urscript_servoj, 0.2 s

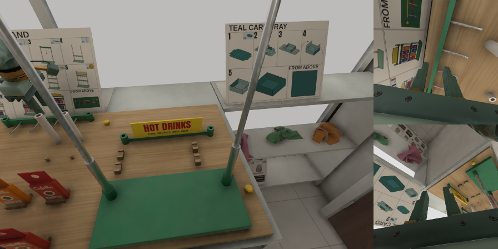R joints 118 77 -60 98 -124 141 -82, 444 -406 301, 28 31 -91, -84 53 -7, 30. L joints 94 30 -52 42 93 -121 -46, 693 401 84, 15 11 -98, -99 2 -15, 30. Torso joints 233. Base. Head -7 42. Camera 195 -11 412, 73 -9 -68, -12 -99 0
servoj([2.0524, 1.3361, -1.0503, 1.7090, -2.1576, 2.4686, -1.4238]) # right
rq_move(186) # right
servoj([1.6389, 0.5268, -0.9106, 0.7392, 1.6290, -2.1061, -0.7993]) # left
rq_move(186) # left
set_torso([0.233])
set_base([0.000, 0.000, 0.0000])
set_head([-0.1252, 0.7412])

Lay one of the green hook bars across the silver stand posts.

servoj([1.6233, 0.4913, -0.9244, 0.6444, 1.5696, -2.0349, -0.8710]) # left
set_base([0.000, 0.000, 0.0001])
